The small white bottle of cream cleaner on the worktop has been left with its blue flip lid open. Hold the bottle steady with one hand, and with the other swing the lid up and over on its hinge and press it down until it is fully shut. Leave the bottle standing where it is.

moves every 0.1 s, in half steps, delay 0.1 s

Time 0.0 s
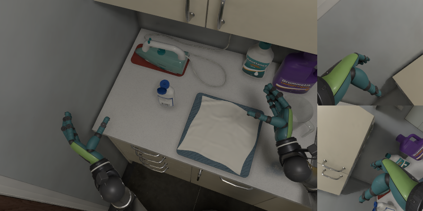C566 R560702341424483562561510578096t515488623i521606624m504606625r487607622l472604602e625782288 L430694328512489599598514489096t515512623i521394624m504394625r487393622l472396602e444789275

hold
Lt507496501i500497499m500499500
Lt537474501i501491496m500491499r500496499
Lt557443487i503475486m500478495r499487495l497496497
Lt548419466i505470479m500462483r497472485l494491493
Lt508414454i504473478m500466480r496470480l490484486
Lt485441465i503485485m500479484r496480485l491484485
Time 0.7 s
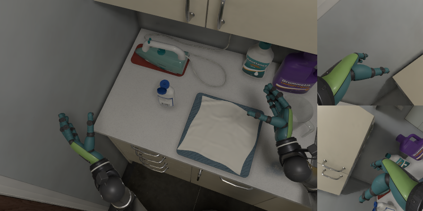C566 R560702341424483562561510578096t515488623i521606624m504606625r487607622l472604602e625782288 L430694328512489599598514489072t574458611i524372612m504369619r486377615l469393601e444789275

Lt480471483i501495495r498491492l495493493
Lt489492496i499500500m500499499l498498497
Lt496506506i493524518m500521514r500508507l499502501
Lt493522512i491558526m500574518r502551521l502523512
Lt483535511i493578518m502600483r506591500l510562506
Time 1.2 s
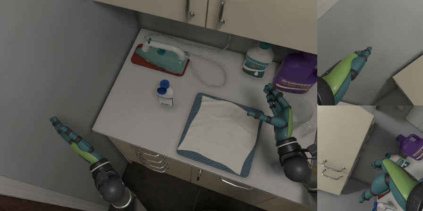C566 R560702341424483562561510578096t515488623i521606624m504606625r487607622l472604602e625782288 L430694328512489599598514489025t558400578i523367608m504354609r483359602l462383592e444789275

Lt471543500i497561505m502576454r507585460l515574475
Lt473535494i500532497m503531457r504546447l511548456
Lt481523493l507515468
Lt492507496m500501495l503501487
Lt497502498i501503499r500500497l501500495
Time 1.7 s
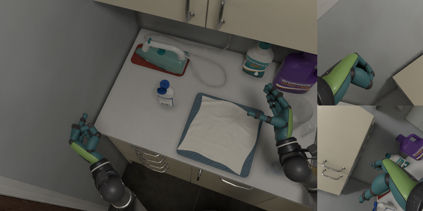C566 R560702341424483562561510578096t515488623i521606624m504606625r487607622l472604602e625782288 L430694328512489599598514489000t526453583i516447626m506456576r490460569l477461565e444789275

R493510507500498496500t500506501i500494501m500494500r500494500l500496502 L507506505497502504500t498502499i501503499
R480526517499494492500t500511501i500489501m500488500r500488500l500491504 L516516512489504509500i500503499m500500499
R469544530501492488500t500507502i500496501m500496500r500493500l500495503 L525528521482506514500
R460558539500490484500t500516502i500493501m500495500r500495500l500496502e514514482 L534536528476510519500i500501500
R455566544498488480500t500503500i500497500m500497500e518508486 L540540531474512521500
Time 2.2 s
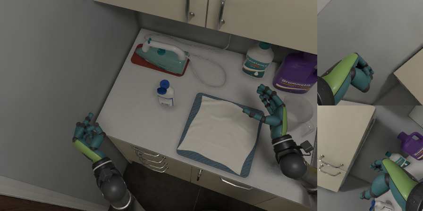C566 R556707345421487559559507580086t515497625i521597626m504598625r488597622l472597606e626783286 L433697330515497599597519485000t521456580i517452625m506456574r490460566l478461560e442790272

R457566543500486480500t500507500i500495500e515506488 L540540533475512523500
R457568543500486480500t501516500i500491501m500494500e511504491 L540538533473510523500
R457568545498488482500t500497500i500501500m500499500e508500497 L542538533473510523500
R457566545498488482500t500504500i500497500m500497500 L542538533473512523500
R457568545500486480500t500488498i500506499m500502500 L541540535472512521500
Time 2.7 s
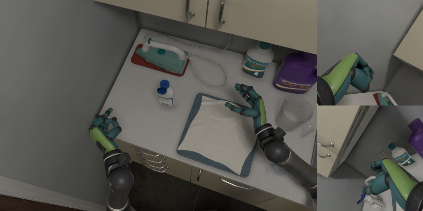C566 R544726357413502550550498587064t515512626i521589627m504592625r488595622l472596607e629785283 L445709339523525594589534470000t521456580i517452625m506456574r490460566l478461560e436788267

R455568544500486480500t500492498i500504499 L541540535474512521500
R455566544500488480500e494484517 L542538533475512523500
R451564544500488480500e491478523 L542540533473512523500
R451564544498488480500 L542542533472510521500
R447562543498486480500 L540544533472510521500
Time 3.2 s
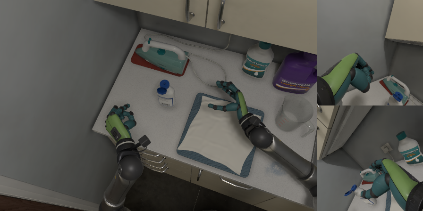C566 R531745368410519539537490592079t515500624i521594625m504594625r488595622l472596607e628782286 L456721348523553582576542451000t521456580i517452625m506456574r490460566l478461560e430781269

R444560541500486480500 L540544533475512523500
R442558539500488480500 L538546532475512523500
R438556538498488480500 L536548530474512521500
R444548533498490482500e461466531 L529544523476510519500
R454536524499492488500e469472524 L520536518482508514500
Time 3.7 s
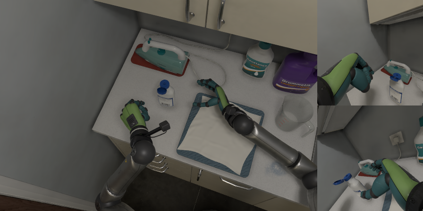C566 R516762379411536527523485596080t515499624i521594625m504594625r488595622l472596607e619775294 L466735356517575564561542433000t521456580i517452625m506456574r490460566l478461560e429775275

R473518513499496492500 L511522509489504509500
R489506505
L502500500
R500500500500500500500
hold
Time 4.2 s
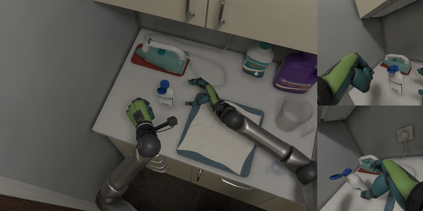C566 R509767382413542524519484597080t515499624i521594625m504594625r488595622l472596607e614771298 L469740358513582556556540428000t521456580i517452625m506456574r490460566l478461560e430774277

hold
R486508504 L507508507
R463520509t500502500l500498501 L516522518
R443532515t500504500i500499500m500499500r500497500 L523536527
R434536518t500508501i500496501m500498500r500494500l500496502 L530544531
R428538519t500504500i500495500m500495500r500496500e426492505 L530552531
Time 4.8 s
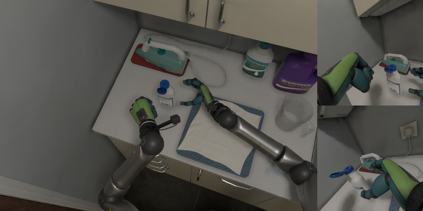C566 R502771384412542523518484597078t515501624i521594625m504594625r488594622l472594607e607772298 L472744361513582556556540428000t521456580i517452625m506456574r490460566l478461560e432776278

R426538519m500495500r500497500e429476511 L526558529
R437532516t500502500m500495500r500496500l501496501e439472509 L517554522
R457522511t499500500i500501500m500499500e455478507 L510542513
R479510507t500505500i500498500m500499500e474486503 L505526505
R492504503t500501500m500498500e490494501
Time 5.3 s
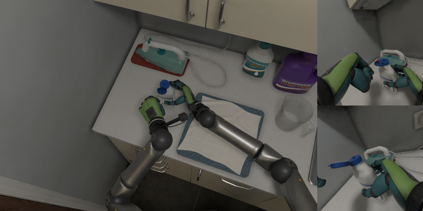C566 R485780389412542523518484597067t515506624i521589626m504588625r488587622l473588609e590767300 L478758368513582556556541428000t521456580i517452625m506456574r490460566l478461560e436782276

Rt500502500i500499500m500499500
Rt500507500i500497500m500497500r500495500l500499500
Rt500505500i500495500m500495500l500495500
Rt500509500i500490500m500490500r500490500l500490500
Rt500510500i500488500m500488500r500488500l500489500
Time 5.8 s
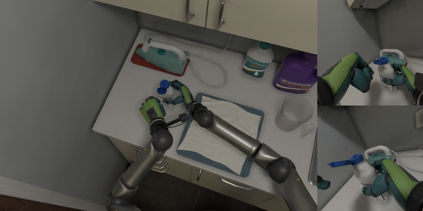C566 R484780389413542524519484597056t515513624i521585626m504584625r488583622l473586609e588767300 L478759368513582556556541428000t521456580i517452625m506456574r490460566l478461560e436783275

Rt500510500i500488500m500488500r500489500l500490500
R500500500t500499500i500501500m500501500r500497500l500497500
Rt500504499i500500499m500503499
Rt501509498i500497499m500502499
Rt501508498m500499499
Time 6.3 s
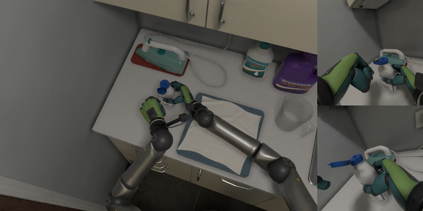C566 R484780389413542524519484597044t515517625i521577626m504576625r488572622l473574609e588767300 L478759368513582556556541428000t521456580i517452625m506456574r490460566l478461560e436783275

Rt500509499i500493500m500496500r500498500l500498500
hold
Rt500509499i500493499
Rr500498499
hold
L503494508
L505482522
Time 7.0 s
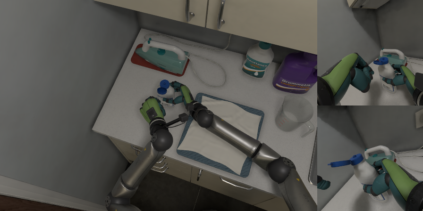C566 R484780389413542524519484597042t515519624i521576625m504575625r488571621l473573609e588767300 L478759368513582556556541428000t521456580i517452625m506456574r490460566l478461560e436783275

L508474531
L510470535e515480539
L512470535
L512472537
Rr500499500 L513482541
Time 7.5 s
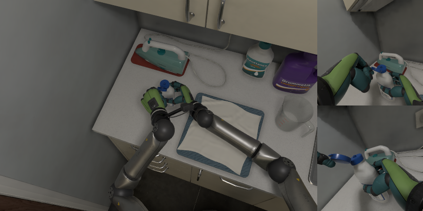C566 R484780389413542524519484597042t515519624i521576625m504575625r488571621l473573609e588767300 L480753376513582556556541428000t521456580i517452625m506456574r490460566l478461560e441779284

L511490543
L511500539
L510508533
L507516525
L504520518
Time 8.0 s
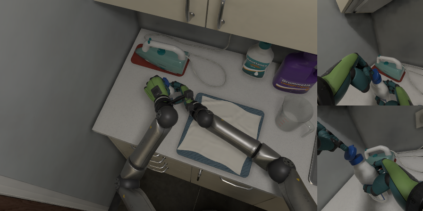C566 R484780389413542524519484597042t515519624i521576625m504575625r487571622l473573609e588767300 L484751386513582556556540427000t521456580i517452625m506456574r490460566l478461560e447776291

L503520508
L502518504
hold
L500510500
hold
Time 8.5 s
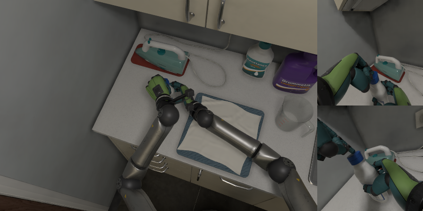C566 R484780389413542524519484597042t515519624i521576625m504575625r487572622l473573609e588767300 L484754389513582557556541428000t521456580i517452625m506456574r490460566l478461560e448778290

hold
Rm500497499r500499500 L500506502
Rt500504500i500497500m500499500 L500494500
Rt500499500i500501500m500501500r500501500 L500478498
Rl500501500 L499464492
Rt500499500i500502500m500502500r500502500l500502500 L499462488e493480511
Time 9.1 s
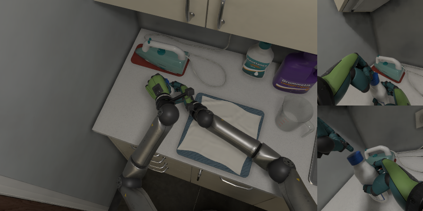C566 R484780389413542524519484597044t515517625i521577625m504575625r487572622l473573609e588767300 L484751388513582556556541428000t521456580i517452625m506456574r490460566l478461560e448777291

R504498500t500498500i500502500m500503500r500503500l500503500 L498464484
R512494497t500497500i500503500m500504500r500504500l500504500e521492508 L498466482
R529486492t500491500i500508500m500509500r500512500l500513500e546482515 L498468480
R549476488t500487500i500513500m500513500r500514500l500514499e569476518 L497470478
R566468482t500486500i500513500m500514500r500515500l500513498e588476514 L497472476
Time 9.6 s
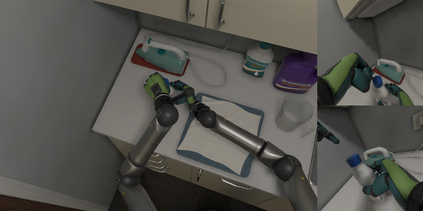C566 R489778388413542524519484597058t515511625i521584626m504583626r487582622l473584610e593765302 L484742384513582556556541428000t521456580i517452625m506456574r490460566l478461560e447773294

R578462479i500507500r500510500e597480506 L497472474
R583460472m500504500l500504499e598484498 L497474472
R578462464l500503499e594486491 L499476472
R562470464e575496485 L499482478
R545478470e555500485 L496488486
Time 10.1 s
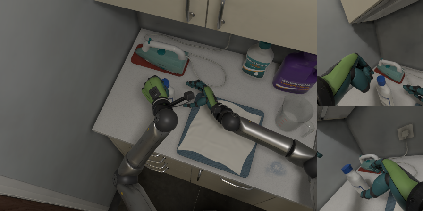C566 R509768380413542524519484597080t515499625i521594626m504595626r487594622l473595607e618760302 L483735376513582556556541428000t521456580i517452625m506456574r490460566l478461560e445770295

R524488483e531500490 L497494494
R507496493
hold
hold
hold
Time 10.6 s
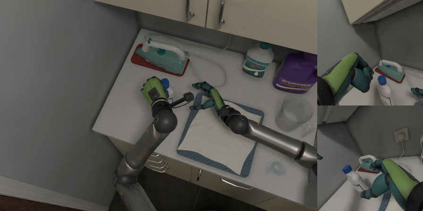C566 R513766377413542524519484597080t515499625i521594626m504595626r487594622l472596607e625761300 L483734375513582556556541428000t521456580i517452625m506456574r490460566l478461560e445769295

hold
hold
hold
hold
hold
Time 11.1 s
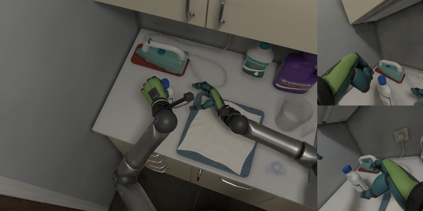C566 R513766377413542524519484597080t515499625i521594626m504595626r487594622l472596607e625761300 L483734375513582556556541428000t521456580i517452625m506456574r490460566l478461560e445769295

done
